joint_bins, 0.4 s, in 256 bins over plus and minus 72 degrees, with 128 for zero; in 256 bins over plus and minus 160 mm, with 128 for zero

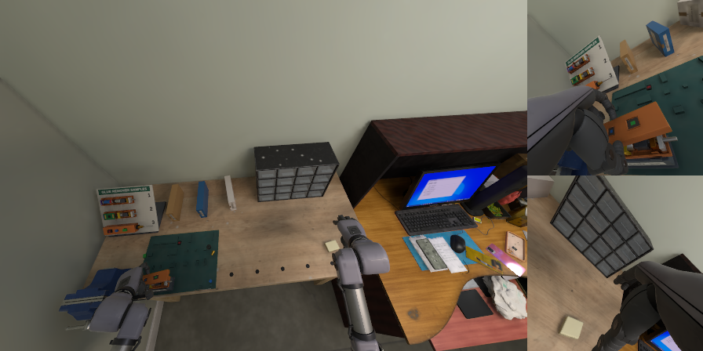R joints -6 6 121 -7 -73 0, 444 -337 1107, 8 -22 -97, 100 -2 9, 96, tips 15 -12 123, 26 105 124, 5 106 125, -16 106 122, -40 102 103. L joints -21 28 104 2 -49 40, 381 448 988, 4 1 -100, -92 -39 -4, 20, tips 15 -22 109, 23 -70 110, 5 -45 63, -12 -42 56, -28 -39 51. Torso joints 698. Base. Camera 235 -7 1804, 61 -6 -79, -9 -100 0

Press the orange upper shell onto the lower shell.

128 128 128 128 128 128 255 128 128 128 128 128 128 128 128 128 128 128 128 128 128 128 125 135 124 141 140 116 13 128 128 128 128 128 128 128 128 128 128 128 128 128 128 128 128 128 128 128
